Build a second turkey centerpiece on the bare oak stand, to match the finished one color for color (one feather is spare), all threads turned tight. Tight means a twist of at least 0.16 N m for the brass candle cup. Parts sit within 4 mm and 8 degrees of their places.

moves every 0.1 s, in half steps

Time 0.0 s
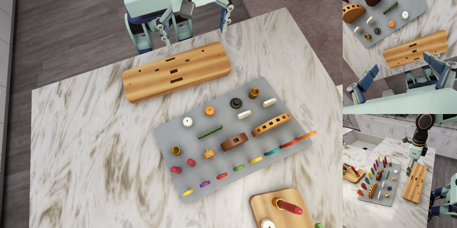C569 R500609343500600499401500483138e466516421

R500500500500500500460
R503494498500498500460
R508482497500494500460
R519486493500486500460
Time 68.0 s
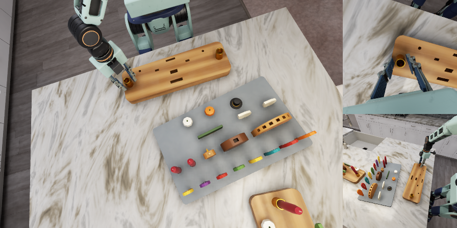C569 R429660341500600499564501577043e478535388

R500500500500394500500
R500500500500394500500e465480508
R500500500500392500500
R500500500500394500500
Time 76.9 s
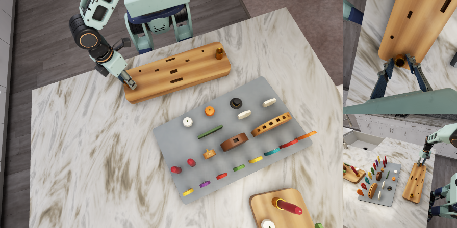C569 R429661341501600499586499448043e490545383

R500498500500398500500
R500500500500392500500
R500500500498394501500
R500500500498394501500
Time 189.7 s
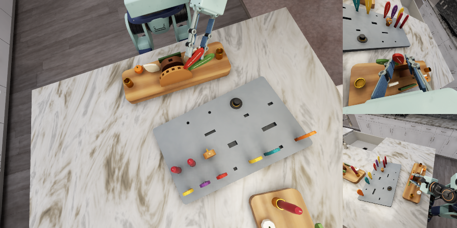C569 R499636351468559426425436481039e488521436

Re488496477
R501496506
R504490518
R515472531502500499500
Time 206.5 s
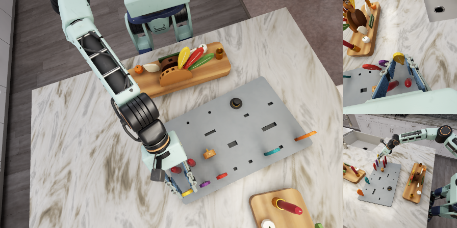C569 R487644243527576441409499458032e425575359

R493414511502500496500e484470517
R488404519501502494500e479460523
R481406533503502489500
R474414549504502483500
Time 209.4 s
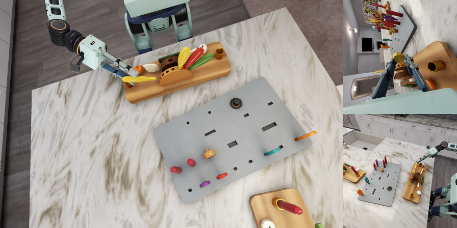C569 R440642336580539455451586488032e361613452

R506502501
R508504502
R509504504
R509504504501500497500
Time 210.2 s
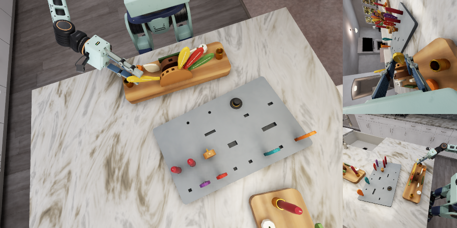C569 R444644337580539455452587488032e361613452

R509506504
R508506502
R508506502
R508504502
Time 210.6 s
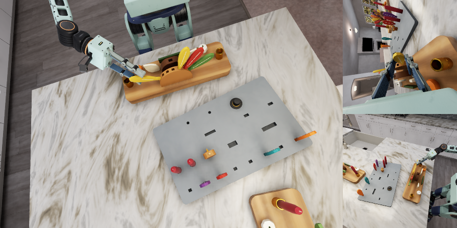C569 R446645337580539455452587488032e361613452

R511506503
R511506503
R508504502
R506504501
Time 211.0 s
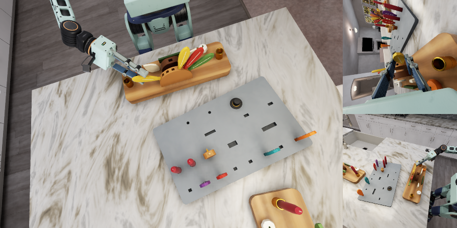C569 R448646338580539455452587488032e361613451

hold
hold
R503500501500500500510
R503500501500500500509
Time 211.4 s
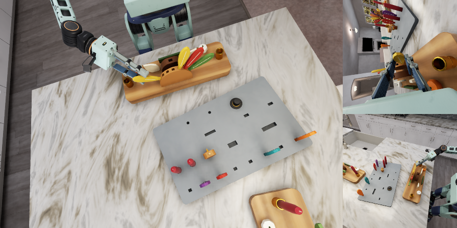C569 R448646338580538455452587488033e361614451

hold
hold
R497498499
R485492495
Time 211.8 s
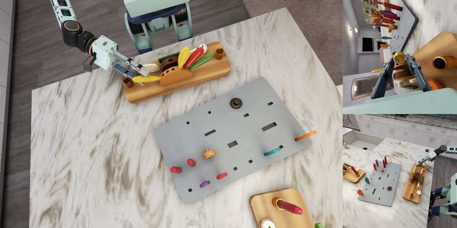C569 R449646338580538455452587488042e361614451

R470482490e499502503
R455468481499500503500e499494494
R448456469500498507500
R465448447498498515500
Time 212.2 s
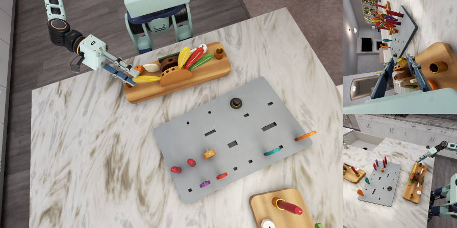C569 R440640334580540455450585487042e361611450

R493446429495498522500
R531450422494496528500
R556460423493496530500e514398397
R571472428493496530500e525402400
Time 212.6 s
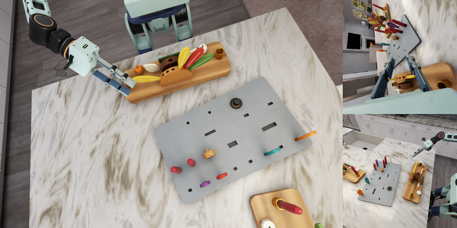C569 R444629318572554456435574483042e361591430

R575478432492496529500
R581482433493496530500
R583486432495496529500
R581492433495494529500
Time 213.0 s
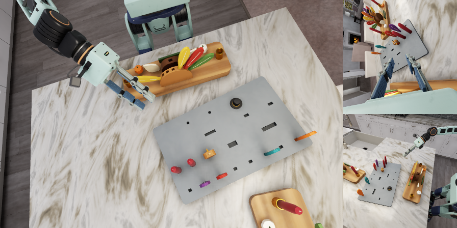C569 R461625303561566456421557477042e373570408

R578498433496494531500e588430403
R580502432496494531500
R578506433495492529500
R578510433496492528500
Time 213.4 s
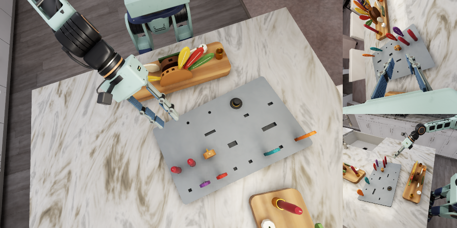C569 R478625288548577457412538470042e392558388

R580516432497492530500
R578520433498492532500e616498418
R574522433497492530500e615514424
R575528432497492530500e623528429
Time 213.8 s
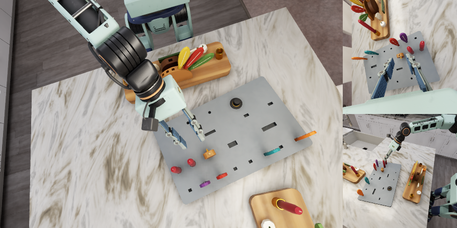C569 R495628274534585460409519464042e417558370

R574534433498492527500
R564538439498494523500
R550538448498494520500
R532536464498496513500
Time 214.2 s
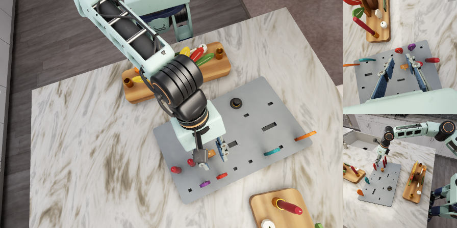C569 R509634261521590462409503458042e442567358

R517530478
R504518491
R499506498498500501500
hold
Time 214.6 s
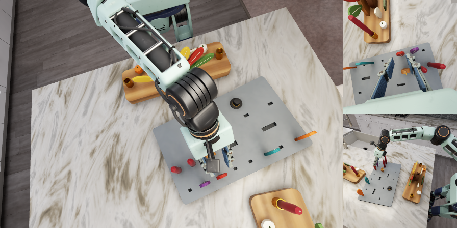C569 R511638258519590461409501458042e447571356

hold
hold
hold
R500508496
R500518493499502503500
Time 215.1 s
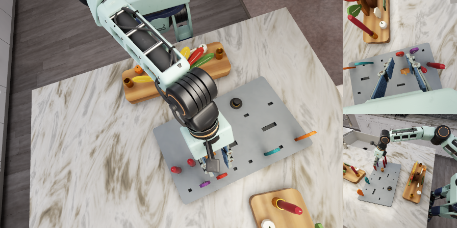C569 R511639258519590461409501458042e447571356

R504530488
R507536484
R507540484
R507538484
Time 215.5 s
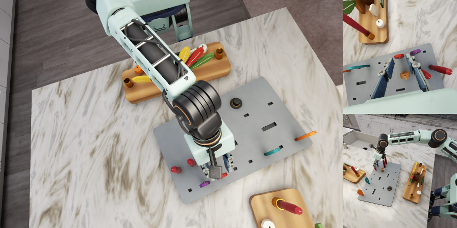C569 R512646255517590461409500458042e451576355

R506528487
R506520491
hold
hold
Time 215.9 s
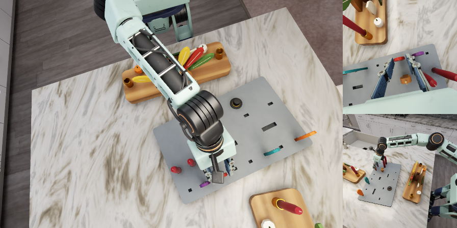C569 R513651253517590461409499458042e453580354

R498500501500500500488
hold
hold
hold
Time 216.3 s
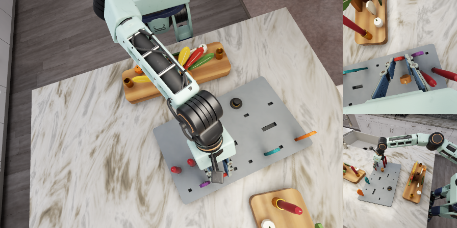C569 R513651253517590461409499458033e453580354

hold
R500500500500500500495
hold
hold
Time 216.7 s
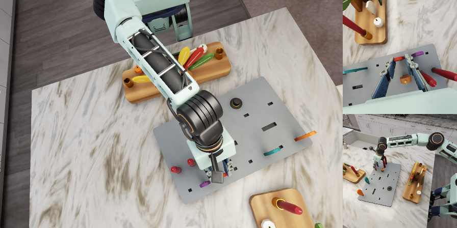C569 R513651253517590461409499458032e453580354

R500492500
R502484499
R500474500
R500466500e499492503
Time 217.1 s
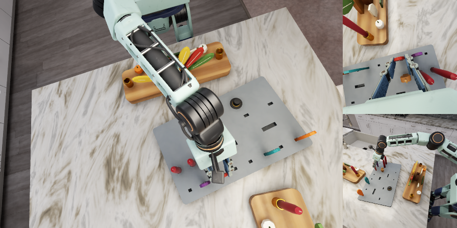C569 R513647253517590461409499458032e453578354

R497452502e496484505
R490440511501502497500e485470507
R477428528503502493500e454452517
R462426545503502489500
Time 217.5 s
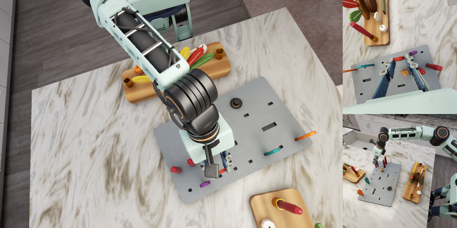C569 R510633257520590461409502460032e449572356

R449438558505504485500
R442454569506504482500
R439470576507504481500
R434478579509504480500e389468557
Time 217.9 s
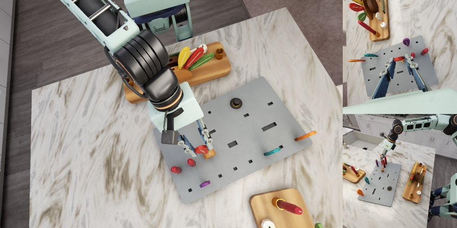C569 R497624272529588462408515463032e426558366

R434486579509504480500e393482559
R434494579509504480500e396488564
R435498581509504480500e401492568
R435500581509504480500e406502572
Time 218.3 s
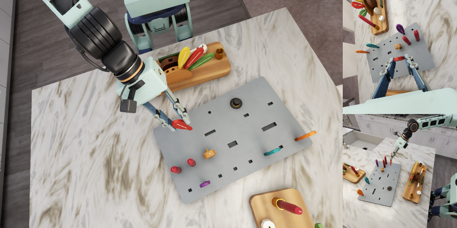C569 R483623289540585465410529467032e404554380

R434500579509502480500e410510575
R432502580509502480500e412520578
R434500579509504480500e417526579
R435502581509504480500e421536585
